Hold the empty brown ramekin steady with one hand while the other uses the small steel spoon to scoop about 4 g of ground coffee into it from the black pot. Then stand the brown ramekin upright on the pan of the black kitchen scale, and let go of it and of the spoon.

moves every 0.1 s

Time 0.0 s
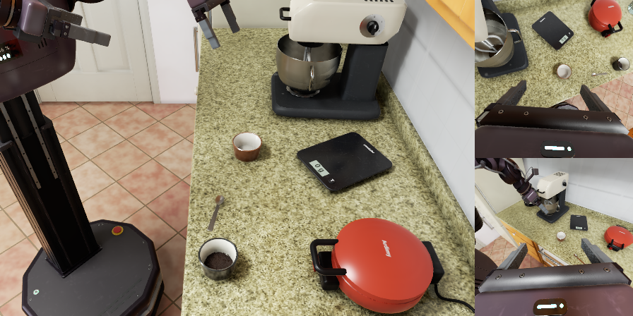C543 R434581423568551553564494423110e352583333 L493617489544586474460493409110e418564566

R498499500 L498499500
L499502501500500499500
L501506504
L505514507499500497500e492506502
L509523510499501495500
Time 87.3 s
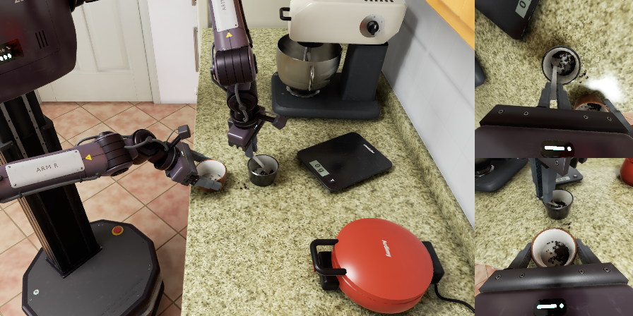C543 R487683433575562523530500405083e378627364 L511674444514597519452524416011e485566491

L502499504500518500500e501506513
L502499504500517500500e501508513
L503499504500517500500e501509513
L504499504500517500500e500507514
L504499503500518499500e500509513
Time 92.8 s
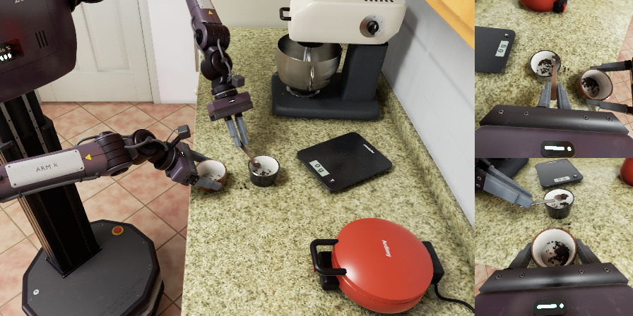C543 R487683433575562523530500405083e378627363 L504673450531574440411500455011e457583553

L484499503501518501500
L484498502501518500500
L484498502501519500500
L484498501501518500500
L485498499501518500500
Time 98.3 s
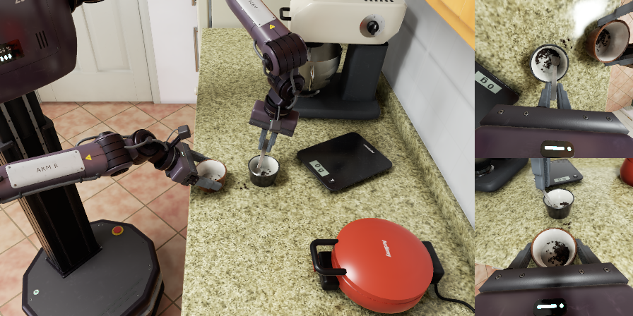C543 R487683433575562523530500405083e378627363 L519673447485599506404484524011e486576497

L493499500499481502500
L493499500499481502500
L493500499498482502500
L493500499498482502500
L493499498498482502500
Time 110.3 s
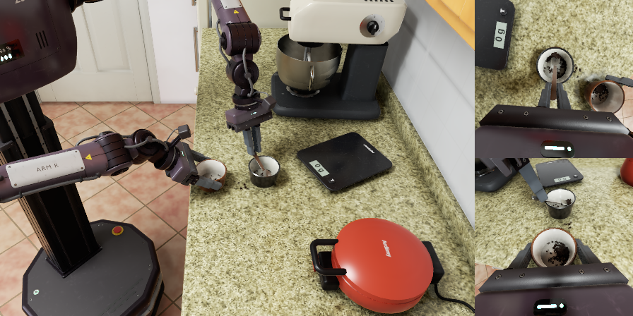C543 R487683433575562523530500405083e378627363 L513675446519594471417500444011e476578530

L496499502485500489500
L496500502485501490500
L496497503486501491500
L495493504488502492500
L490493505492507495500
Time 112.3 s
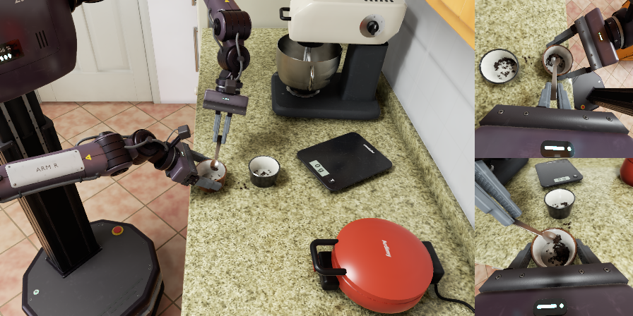C543 R487683433575562523530500405083e378627363 L489670450484587453401488510011e468581543

L495494495516495508500
L495494495516495508500
L496494495516496508500
L496495494515496508500
L496496495511496506500
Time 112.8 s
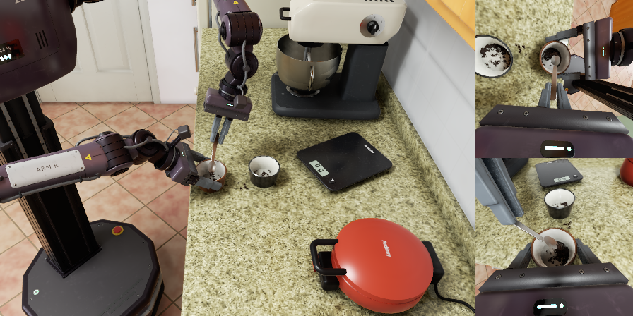C543 R487683433575562523530500405083e378627363 L487667447471594481405470493011e479577525

L497497497507498504500e509493479
L498498499504499502500
L498498500
hold
hold
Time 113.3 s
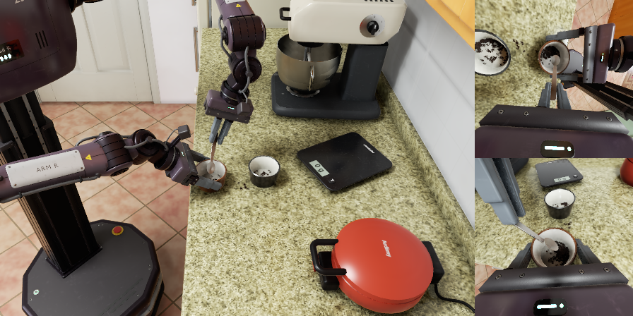C543 R487683433575562523530500405083e378627363 L487667446468594487406467489011e481575520

hold
hold
L499500500
hold
hold
hold
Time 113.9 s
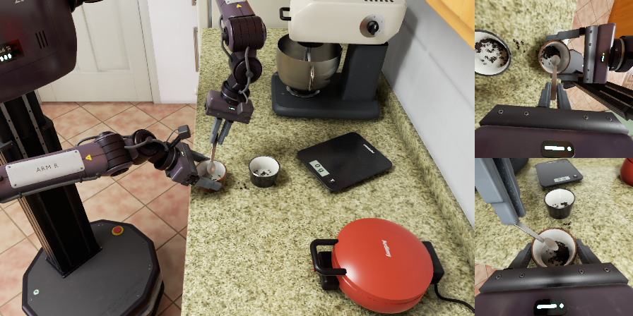C543 R487683433575562523530500405083e378627363 L487667446468594487406467489011e481576519

L500494501500499497500
L503489501501498494500
L511486501502497491500
L519487501503497489500
L527492500503496488500
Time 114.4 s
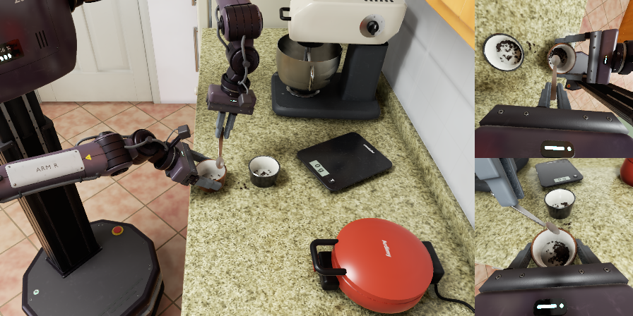C543 R487683433575562523530500405083e378627363 L491662446478597488404477485011e480574521

L533498500503496488500
L535500500502497488500
L533500501502496489500
L529500501502495490500
L523500500502493491500
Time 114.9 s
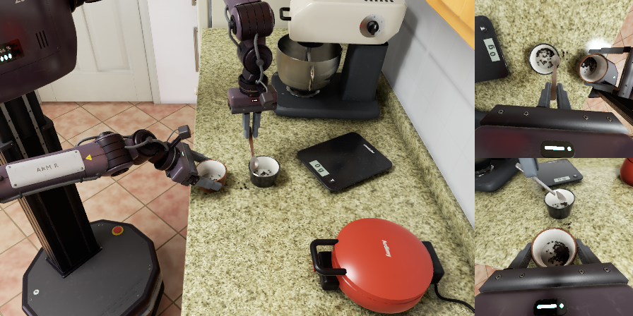C543 R487683433575562523530500405083e378627363 L511662447502600492403500476011e482573518

L512500499501489494500e502496493
L501499498500485498500
L495499498499483500500
L494500498499482500500
L494500498499482500500
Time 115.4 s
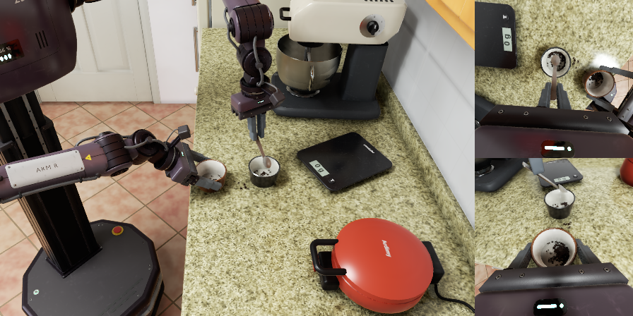C543 R487683433575562523530500405083e378627363 L514662446508599494412505453011e482572516

L493500499499483499500
L493500501500483498500
L493500502501483497500
L494501502502484497500
L496503502503485498500
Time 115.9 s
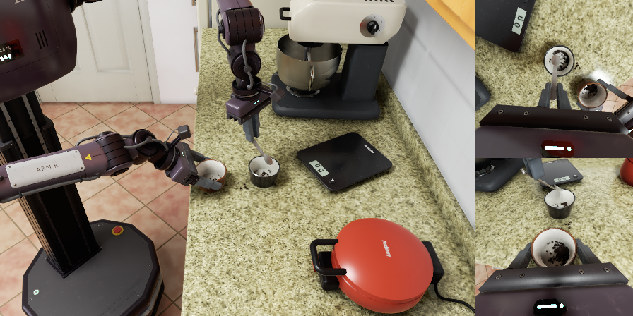C543 R487683433575562523530500405083e378627363 L511663446513599498432507427011e482573515

L499508501505491502500
L503513499507497506500
L504516498508500508500e507498464
L504515498507502507500e505496464
L504510498505504505500e503499472
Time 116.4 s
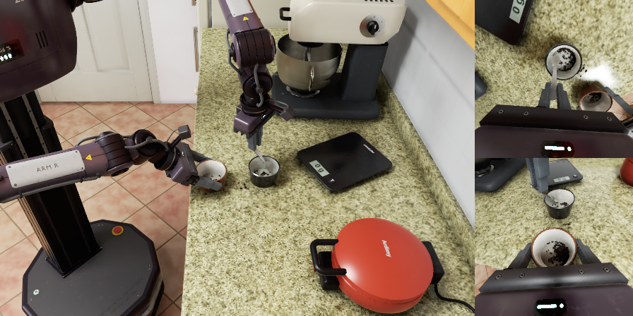C543 R487683433575562523530500405083e378627363 L513671446504599512439512421011e485573501

L502506500503507503500
L502503502501512500500
L502501502500516498500
L502499502500517497500
L503499502500517496500
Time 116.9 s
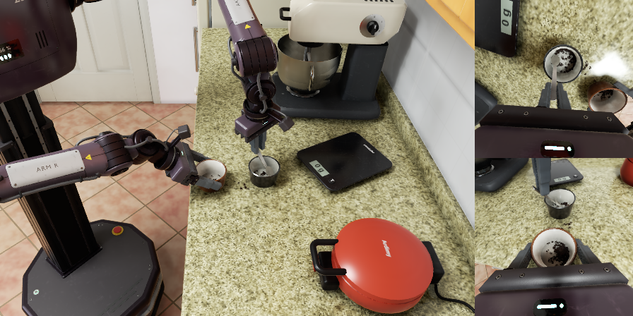C543 R487683433575562523530500405083e378627363 L515673446507599514423514438011e485572499

L503500501500517496500
L502500501500518497500
L503500501500518497500
L503500501500518497500
L503500501499517497500
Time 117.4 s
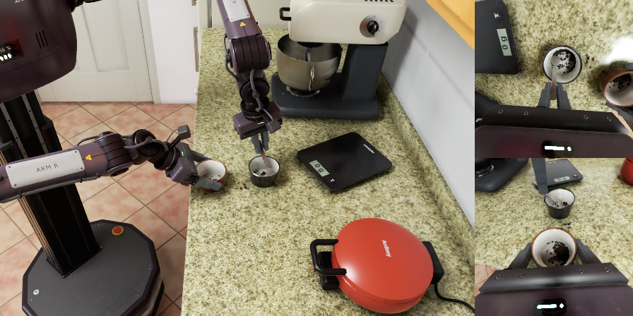C543 R487683433575562523530500405083e378627363 L517673447517598509407519468011e485571503

L503499501499517497500
L503499500499518497500e499505509
L503499500499517497500e499509511
L502499500499513499500
L501499500499507501500e500506503
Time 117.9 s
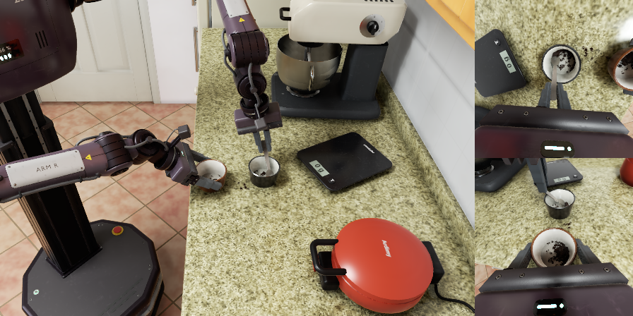C543 R487683433575562523530500405083e378627363 L520674447523597501403523498011e484573510

L498498500501498504500
L495497501502491506500
L495496500502491506500
L495497500502493504500
L496498501501496502500
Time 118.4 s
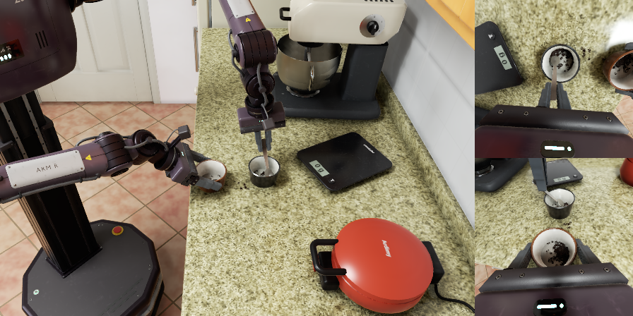C543 R487683433575562523530500405083e378627363 L519673447514599505402515489011e485574506

hold
hold
hold
hold
hold
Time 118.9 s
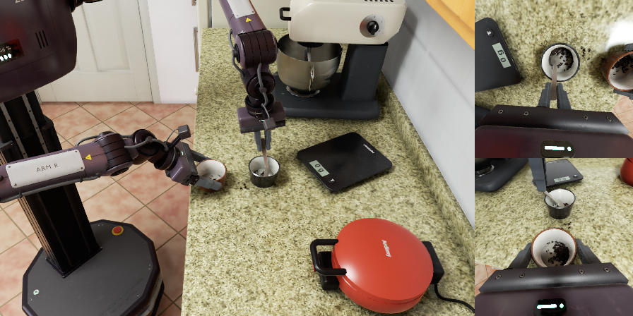C543 R487683433575562523530500405083e378627363 L519673447513599506402514487011e485574506

hold
hold
hold
L497498500501498501500
L496497500502495503500
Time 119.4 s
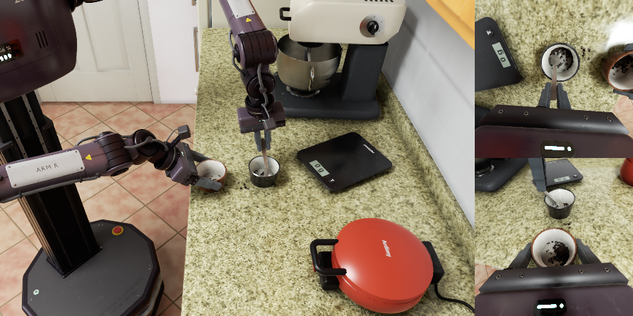C543 R487683433575562523530500405083e378627363 L518673447512599507402513486011e485574506

L494496500503490505500
L493497500504486506500
L492498499503485506500e502500481
L491498498502484505500e501496484
L492497498501484505500e501499487
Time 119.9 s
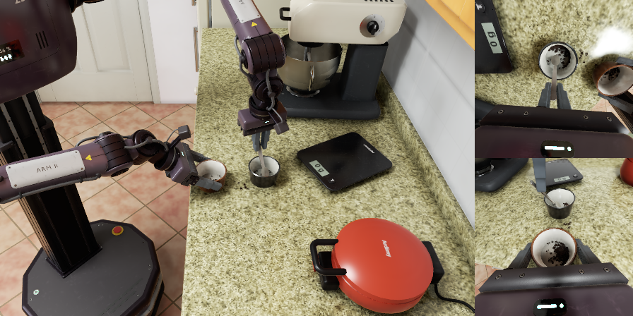C543 R487683433575562523530500405083e378627363 L515672447499599513408504462011e486573499

L493498499500485504500e501504493
L495502499496490500500e500505507
L496505499491494496500e498504521
L498505497489497494500
L500505496489500493500
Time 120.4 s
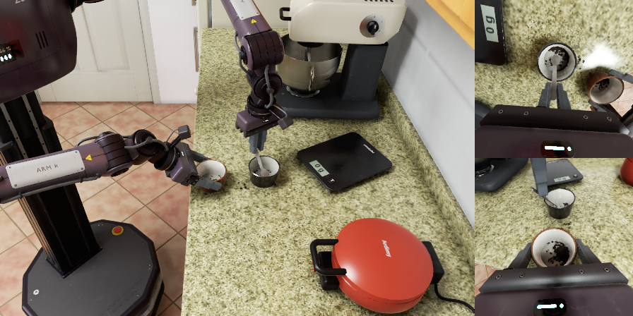C543 R487683433575562523530500405083e378627363 L514674446499600502415500447011e485575506

L500503495492500495500
L500501495494500497500
L499501498494500496500
L497502502492500494500
L496500504488500492500
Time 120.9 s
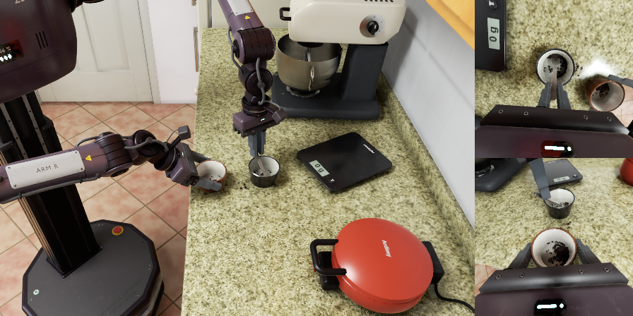C543 R487683433575562523530500405083e378627363 L514676444508599488415500447011e482577517

L496499505485500491500
L496498505485501491500
L496498504485501491500
L496499502484500490500
L496500502485500490500
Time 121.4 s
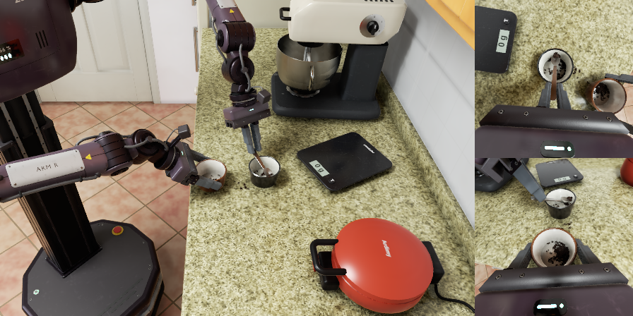C543 R487683433575562523530500405083e378627363 L513675447525588460415500447011e471581538

L496497503486500491500
L495494503487502492500
L491493504492506495500
L486493505496511498500
L483496505499515499500
